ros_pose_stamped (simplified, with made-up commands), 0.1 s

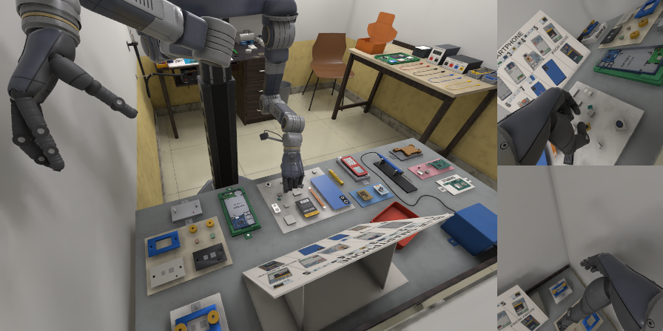R 613 -332 471, 38 43 -82, 58 -80 -15, 96, tips 15 -12 123, 21 106 124, 4 106 125, -13 107 122, -28 104 102. L 465 100 31, 12 -4 -99, -91 40 -13, 7, tips 17 -31 106, 18 -62 107, 6 -43 74, -10 -40 65, -21 -39 59. Base. Camera 933 -218 654, -69 25 -68, 34 94 1
right_pose: {position: {x: 0.6133, y: -0.3315, z: 0.4711}, orientation: {x: -0.913, y: -0.275, z: -0.256, w: 0.160}}
right_gripper: {position: 0.0960}
right_thumb: {thumb_x: 0.0149, thumb_y: -0.0120, thumb_z: 0.1231}
right_index: {index_x: 0.0211, index_y: 0.1057, index_z: 0.1242}
right_middle: {middle_x: 0.0039, middle_y: 0.1063, middle_z: 0.1253}
right_ring: {ring_x: -0.0125, ring_y: 0.1067, ring_z: 0.1216}
right_little: {little_x: -0.0281, little_y: 0.1044, little_z: 0.1022}
left_pose: {position: {x: 0.4648, y: 0.0998, z: 0.0315}, orientation: {x: -0.544, y: 0.836, z: -0.050, w: 0.040}}
left_gripper: {position: 0.0069}
left_thumb: {thumb_x: 0.0175, thumb_y: -0.0306, thumb_z: 0.1055}
left_index: {index_x: 0.0180, index_y: -0.0616, index_z: 0.1068}
left_middle: {middle_x: 0.0064, middle_y: -0.0434, middle_z: 0.0738}
left_ring: {ring_x: -0.0098, ring_y: -0.0402, ring_z: 0.0654}
left_little: {little_x: -0.0211, little_y: -0.0389, little_z: 0.0592}
base: {forward: 0.0000, left: 0.0000, turn_left: 0.000}

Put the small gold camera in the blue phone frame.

right_pose: {position: {x: 0.6132, y: -0.3317, z: 0.4711}, orientation: {x: -0.913, y: -0.275, z: -0.256, w: 0.159}}
left_pose: {position: {x: 0.4621, y: 0.1084, z: 0.0167}, orientation: {x: -0.527, y: 0.850, z: -0.016, w: 0.012}}
left_gripper: {position: 0.0066}
left_thumb: {thumb_x: 0.0176, thumb_y: -0.0311, thumb_z: 0.1065}
left_index: {index_x: 0.0175, index_y: -0.0627, index_z: 0.1077}
left_middle: {middle_x: 0.0068, middle_y: -0.0435, middle_z: 0.0736}
left_ring: {ring_x: -0.0099, ring_y: -0.0403, ring_z: 0.0662}
left_little: {little_x: -0.0214, little_y: -0.0389, little_z: 0.0597}
